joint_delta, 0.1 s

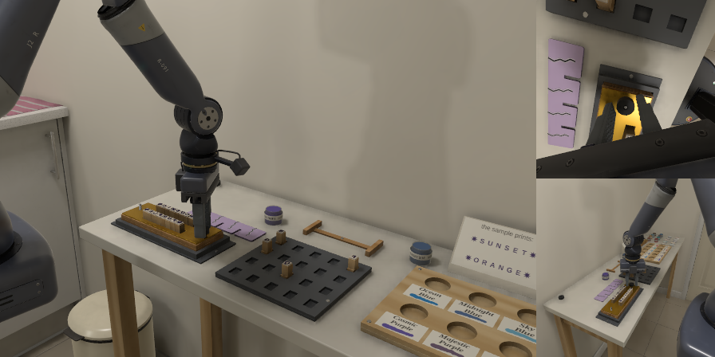R joints 10 44 101 0 34 42, 453 -71 46, 0 0 -100, -78 -62 0, 33. Torso joints 547. Camera -95 -801 493, 66 66 -36, 71 -70 1

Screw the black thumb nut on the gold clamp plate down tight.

R500499501500499241500
